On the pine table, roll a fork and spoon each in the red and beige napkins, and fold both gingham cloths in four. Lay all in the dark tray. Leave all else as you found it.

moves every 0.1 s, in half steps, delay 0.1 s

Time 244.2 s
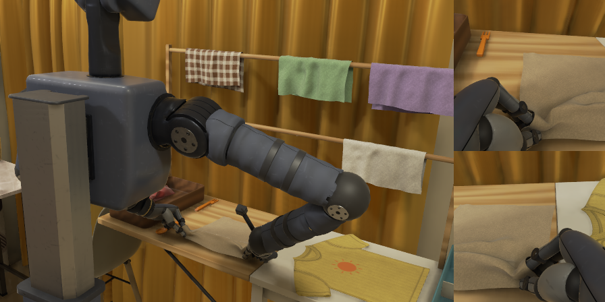C517 R521667541453575546570500572000t514543625i524555626m505555625r490542558l478541554e561582449 L472667574562574475463500407000t516460624i524448626m506447624r490458560l478459554e355618574

Rt500490499i500507499m501506500l500500502 Lt500508500i499491499m500494500r500500502l500500502
Rt500495500i500502500r500500502l500500503 Lt500502500i499497500r500500502l500500502
Rl500500502
R502500499l500500502 L498498501r500500502l500500501
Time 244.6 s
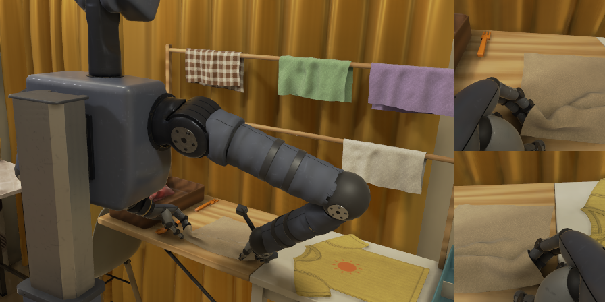C517 R522667541453575546570500572026t515526624i524567625m507567625r490540566l478540558e561582449 L472667574562574475463500407026t515474624i523433625m506433625r490459564l478460557e354618574

R505498496498498499500 L495498504r500500502
R510494491497498497500 L490494507501502502500
R515490487497498497500 L484492509501502504500l501501501e491480517
R519488486497498497500 L480490510502502506500
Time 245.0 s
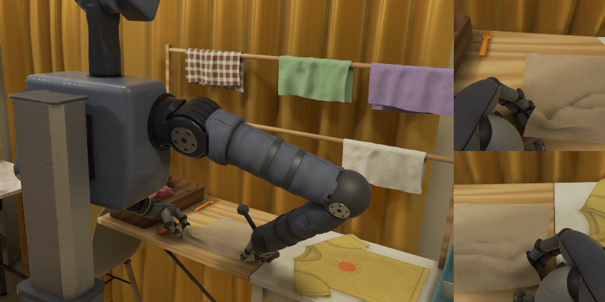C517 R523667540454577544569500572025t515527624i524567625m507567625r490540566l478540559e561581449 L471666575562575475463500407025t515473624i523433626m506433625r490459566l478460558e353616575

R521488485496498495500 L479488513502504506500
R519488486494498495500 L481486512502504506500
R517486487494496493500t500498500i500502500m500501500 L481486512502504506500t500501500i500499500m500499500
R516484491493494492500 L485484513504506507500t500502500i500498500m500498500
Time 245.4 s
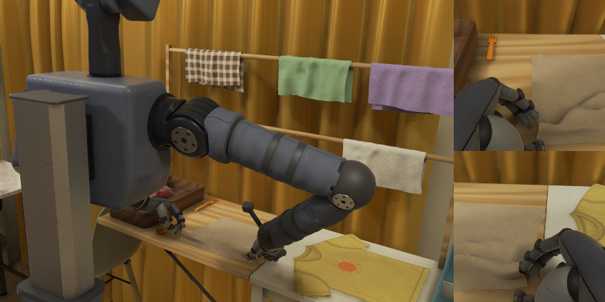C517 R527664537455579541568500573025t515527624i524567625m507567625r490540566l478540559e562575446 L466664577558578475461500408025t515473624i523433626m506433625r490459566l479461559e350611578

R516482497493492492500 L489484512505508509500
R515480502491488490500 L493480512506510513500
R516478506488486487500 L496476516509514516500
R517476507489482485500 L497476518510518520500
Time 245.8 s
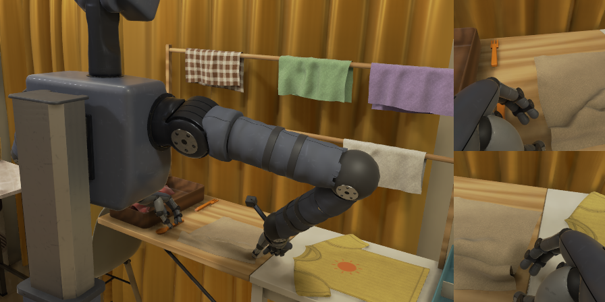C517 R531661535459585534563500578028t515525624i524568625m507568625r490540566l478540559e562569445 L463660580551582475455500411029t515475624i523432626m506431625r490459566l479461559e349606583

R517474509488480483500 L499474517511522522500
R518474511488480481500 L499472517512522519500
R518474511488478483500 L501474516514520519500
R514476511491480484500 L501478516513520517500e522466531
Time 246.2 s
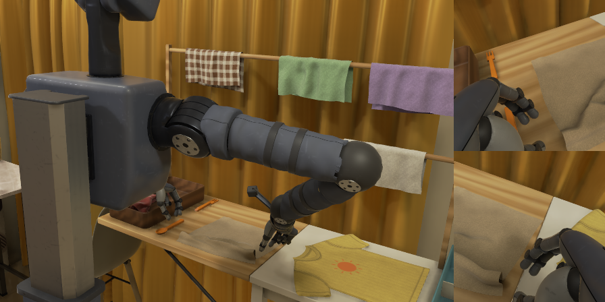C517 R535655537467592520551500586028t515525624i524568625m507568625r490540566l478540559e563565445 L462655584534591476442500418029t515475624i523431626m506431625r490459566l479461559e353598591

R512480511493482485500 L502480512510518514500e521468527
R509486508495486489500 L501484510509512510500
R506490507495492491500 L502490506507508508500
R503494503498496494500 L501494502
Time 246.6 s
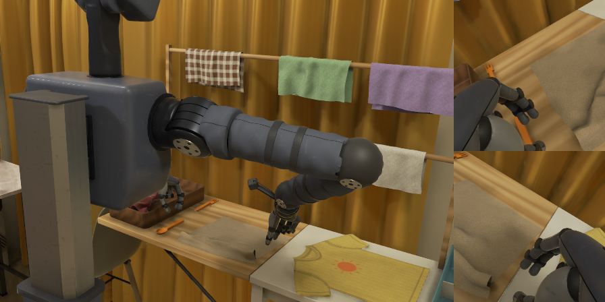C517 R538651539474596511539500592028t515525624i524568625m507568625r490540566l478540559e563564445 L462651587521596481432500426029t515475624i523431626m506431625r490459566l479461559e357592597

L501498502501502502500
hold
hold
R499500502t500498500i500502500m500502500 L500500500500502500500t500501500i500499500m500499500
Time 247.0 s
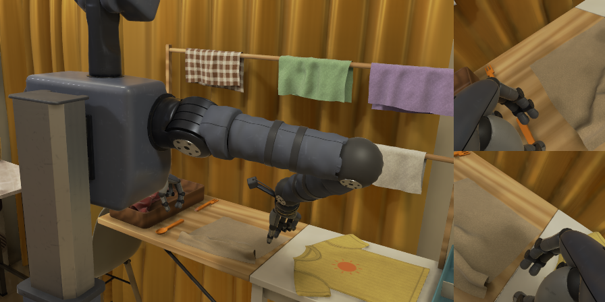C517 R539650539477597510538500593028t515525624i524568625m507568625r490540566l478540559e563564445 L462650587518597482431499428029t515475624i523431626m506431625r490459566l479461559e358591597

R498502507t500492500i500508500m500509500 L500500500502506499500
R498502513499502498500 L499500502502510501500
R499502519498504494500 L499502504503514503500
R497504524498504494500 L499504504503518503500
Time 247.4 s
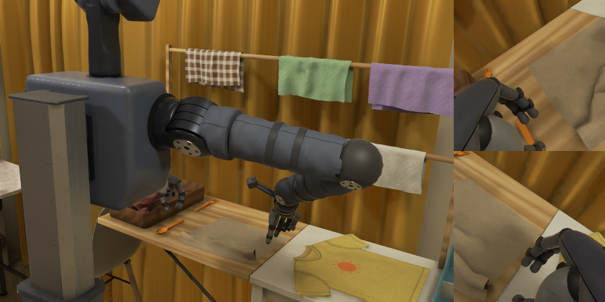C517 R539651541477597510538500592040t515520624i524575625m507575625r490540566l478540559e564566447 L462650587517597482428500431030t515476624i523431626m506431625r490459566l479461559e358590598

R494506529496504495500 L499504504505522503500
R495506533496504493500 L499502504505526503500
R496506535498504492500 L499502504506530505500
R495506537498506492500e506526542 L498504507507532504500
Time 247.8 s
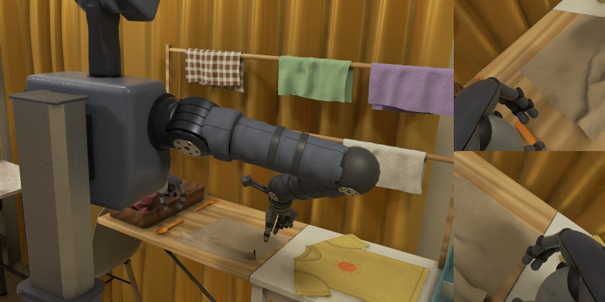C517 R538652547482598508541500591044t515517624i524576625m507577625r490540566l478540559e565571453 L462651588512598483417500444030t515476624i523430626m506430625r490459566l479461559e358587599

R495508539496506493500 L499504504507532504500
R494508542496506493500 L499506504507532504500
R493508540498506492500 L499506504507534502500e513468515
R495510537498506492500 L497504505507534502500
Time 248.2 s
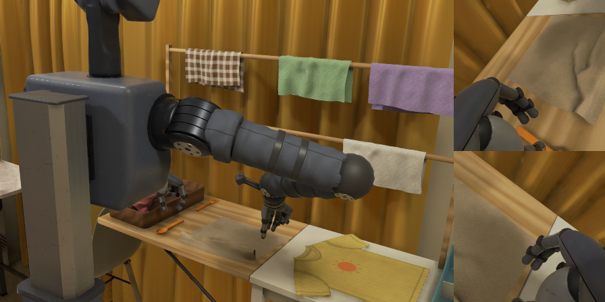C517 R537654556487599506545500589044t515517624i524576625m507577625r490540566l478540559e566578463 L461652590504599487406500466030t515476624i523430626m506430625r490459566l479461559e360582602

R494510535496506493500 L497504505507532502500
R493510533496506493500 L499506504506530500500
R493510531498504494500 L499506504504530499500
R492510530499504496500 L497506503504530501500
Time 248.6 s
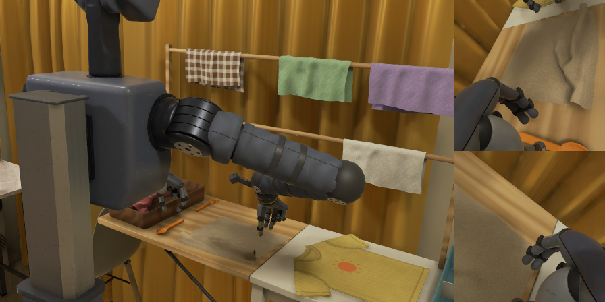C517 R536656563493600504549500587044t515517624i524576625m507577625r490540566l478540559e565584472 L461654591501600492400500491030t515476624i523430626m506430625r490459566l479461559e363575605

R494510529499504496500 L497506505506528500500
R492510530496504495500 L497508505504530499500
R490512530496506495500 L497510505504532499500e519478509
R490514530499504496500 L497512505506532498500e521488506
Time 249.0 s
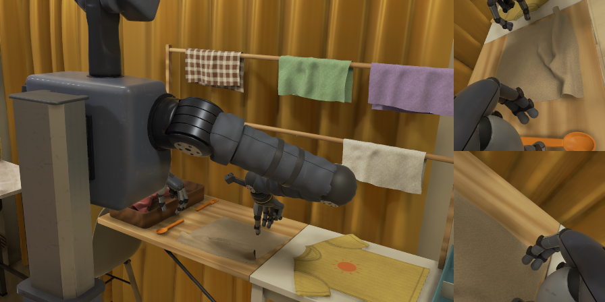C517 R534658570496600502552500586044t515517624i524576625m507577625r490540566l478540559e563588480 L460655592499600495401500514030t515476624i523430626m506430625r490459566l479461559e367570607

R492516528499504496500 L497512505504530499500
R492516523499504496500 L497512503504528499500
R493516519499504496500 L498510501504528499500
R494516514 L499510502502524499500
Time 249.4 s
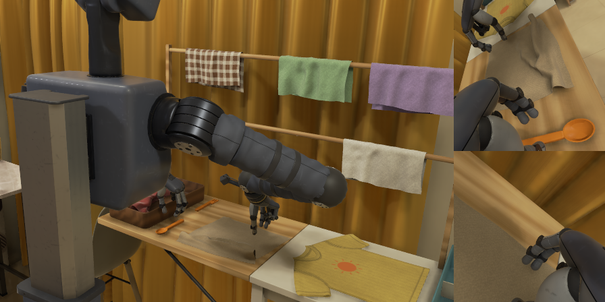C517 R533662576499600501555500584044t515517624i524576625m507577625r490540566l478540559e561593488 L460658593500600499407500536030t515476624i523430626m506430625r490459566l479461559e370570608

R497518509 L498510501500518500500
R499518504500500500500 L500508500500514500500
R500518500 L500506500500512500500
R500518500 L500506500500510500500
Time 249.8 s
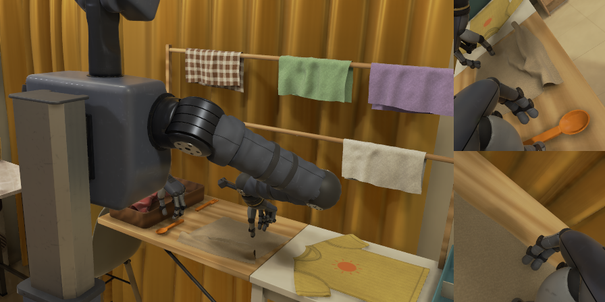C517 R532666579500600500556500583044t515517624i524576625m507577625r490540566l478540559e559595491 L459660594500600499413500549030t515476624i523430626m506430625r490459566l479461559e371574607

R500518500e497502505 L500506500500508500500
R500516500 L500504500500506500500
R500510500
L500502500
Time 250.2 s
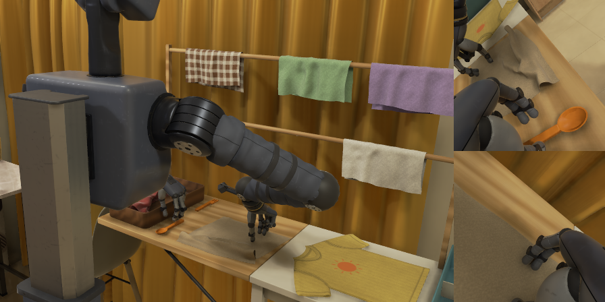C517 R532670579500600500556500583044t515517624i524576625m507577625r490540566l478540559e558596491 L459661594500600499417500555030t515476624i523430626m506430625r490459566l479461559e371576607

hold
L500500500
Rt500499500
hold
R501504502
R501502504
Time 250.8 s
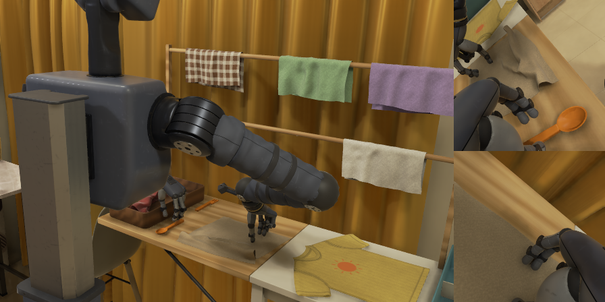C517 R532670579500600500556500583044t515517624i524576625m507577625r490540566l478540559e558597491 L459661594500600499417500555030t515476624i523430626m506430625r490459566l479461559e372576607

R503502510t500499501
R505502515
R505502517t501500501i500501501 L500500500500502500500
R506504519t501502500i500501500
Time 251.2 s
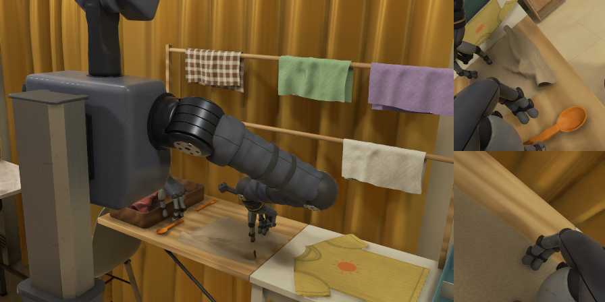C517 R532670581500600500556500583047t514514625i524576625m507577625r490540566l478540559e557597493 L459661594500600499417500555030t515476624i523430626m506430625r490459566l479461559e372576607

R504504522i500499500
R507504523t501508499i500497500m499497500r500500499l501500499
R509504522t502513498i499495499m499495499r500500497l501500497
R506504521t502515498i499494499m500494499
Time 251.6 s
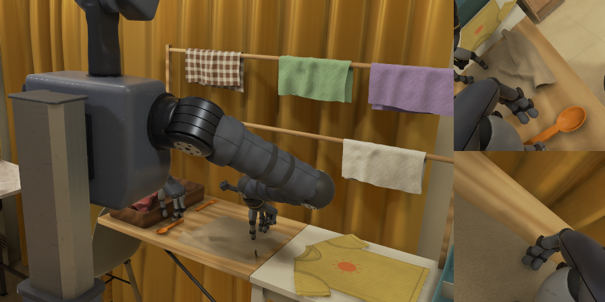C517 R533670585500600500556500583046t514515625i524575625m507576625r490540566l478540559e556597496 L459661593500600500417500556030t515476624i523430626m506430625r490459566l479461559e372576607

R504502520t501509499r500500497
R505502515t500502500m500498500r500500497l500500498
R503502511m500499501l500500498
R502502508t500498501i501500501r500500497l500500498
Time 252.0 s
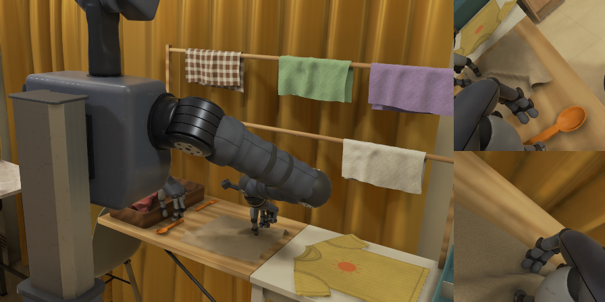C517 R535670589500600500556500583028t515527623i523569624m506571624r490540562l479540556e555598499 L459661594500600499417500556030t515476624i523430626m506430625r490459566l479461559e372576607

Rt500498501r500501499l500501499
hold
Ri500499500m500499500r500501502l500500502
hold
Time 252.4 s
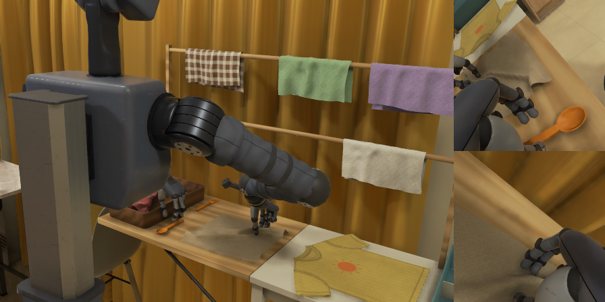C517 R535670590500600500556500583030t515524624i524569625m506570625r490541560l479541554e555598500 L459661594500600499417500556030t515476624i523430626m506430625r490459566l479461559e372576607

R500502500t501502500i500499500m500498500r500500503l500499502
R498498501t501506499i500497499m500497499r500500501
R496490501500498500500t501509498i500495499m500495499r499501498l500500498
R493480504500494500500r499500497l501501498
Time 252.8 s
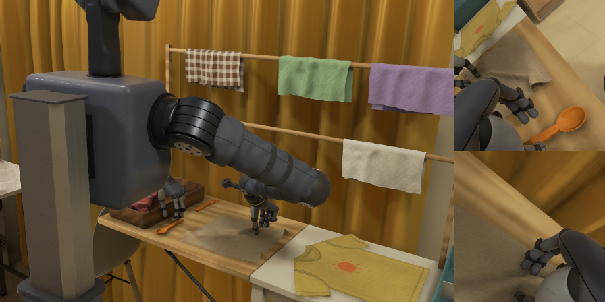C517 R535670590500600500556500583025t515527624i523567625m506568624r490541563l478540557e555598500 L459661594500600499417500556030t515476624i523430626m506430625r490459566l479461559e372576607

R491476505500492500500t500495501i500504501m500503501r500499503l500500502
R489478505500490500500r500498504l500500503e508484506
R487482506500488500500i500505501m500504501
R483490507500488500500r500500502l500500502
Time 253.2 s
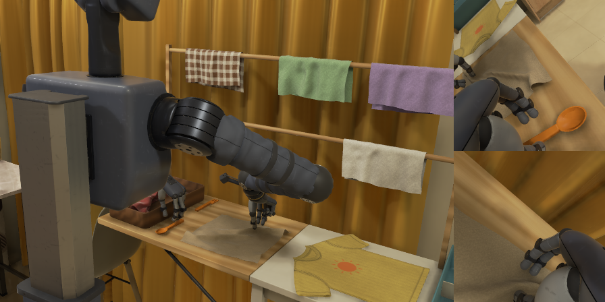C517 R532665591500600500550500587028t515526624i524569625m506569625r490540564l478540558e556595500 L459661594500600499417500556030t515476624i523430626m506430625r490459566l479461559e372576607

R478496509500484500500
R472496513500480500500
R467496516500478500500l501499501
R463498517500474500500
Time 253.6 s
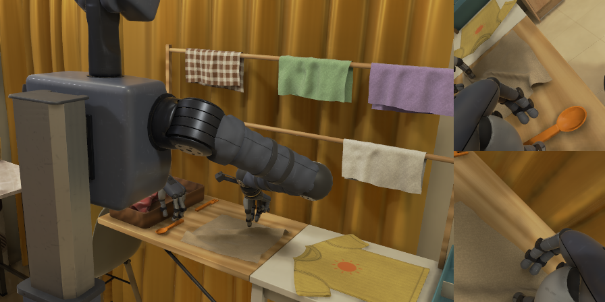C517 R527664594500600500538500593030t515524624i523569625m506569625r490540566l478540559e556594502 L459661594500600499417500556030t515476624i523430626m506430625r490459566l479461559e371576607

R463498517500472500500
R462498518500472500500
R462498518500472500500 L500500500
R465498517500474500500e495488525
